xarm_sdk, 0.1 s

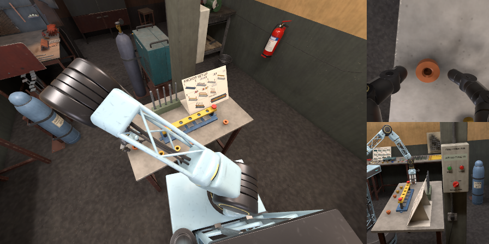R 491 443 44, 0 0 -100, 45 -89 0, 67, tips 0 -47 176, 30 121 160, 0 44 178, -30 121 161. Camera 11 189 929, 57 -12 -82, -20 -98 0
arm.set_servo_cartesian([491.3, 442.8, 44.5, 179.9, 0.3, 26.7])
arm.set_gripper_position(376)
arm.move_thumb(0.0, -46.7, 175.7)
arm.move_index(30.3, 121.5, 159.9)
arm.move_middle(0.0, 44.0, 178.2)
arm.move_ring(-30.3, 120.8, 160.5)

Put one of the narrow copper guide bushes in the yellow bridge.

arm.set_servo_cartesian([491.4, 443.1, 33.2, 180.0, 0.2, 26.6])
arm.set_gripper_position(260)
arm.move_thumb(0.0, -34.7, 175.7)
arm.move_index(30.3, 125.1, 156.5)
arm.move_middle(0.0, 32.0, 178.2)
arm.move_ring(-30.3, 125.1, 156.4)
